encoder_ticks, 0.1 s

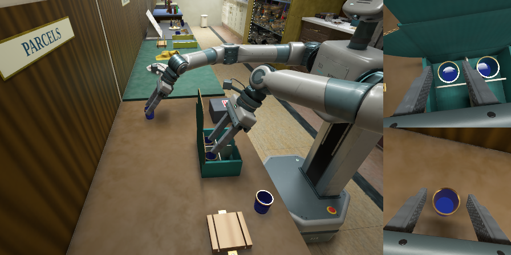R joints 90 11 -85 54 -117 64 41, 925 -68 835, 60 7 -80, 12 -99 0, 72. L joints 119 51 -113 116 -102 69 67, 659 283 895, 50 0 -86, 1 -100 0, 54. Torso joints 508. Base. Camera 765 779 1338, -5 -80 -60, -100 6 0
3067,2175,1083,2662,719,2777,2511,72,3407,2633,758,3370,888,2832,2816,54,508,0,0,2048

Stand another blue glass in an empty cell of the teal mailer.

3068,2173,1085,2656,725,2780,2505,43,3408,2632,758,3370,890,2833,2815,54,508,0,0,2048
